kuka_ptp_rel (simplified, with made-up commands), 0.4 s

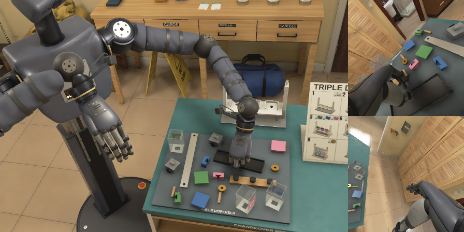R joints 112 30 -79 112 -101 98 -100, 484 -59 445, 0 0 -100, 100 0 0, 96, tips 15 -12 123, 21 106 124, 4 106 125, -13 107 122, -28 104 102. L joints 52 58 -68 77 99 -55 -56, 541 339 50, -5 9 -99, -46 88 11, 11, tips 15 -34 124, 24 -60 125, 6 -60 125, -10 -41 65, -21 -39 59. Torso joints 834. Base. Camera 1115 -275 1123, -60 39 -70, 63 77 -12

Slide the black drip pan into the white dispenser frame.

L: PTP_REL {A1 -0.22, A2 -0.18, A3 -0.01, A4 -0.23, A5 -0.03, A6 0.20, A7 -0.18}
L: GRIP(11.1)
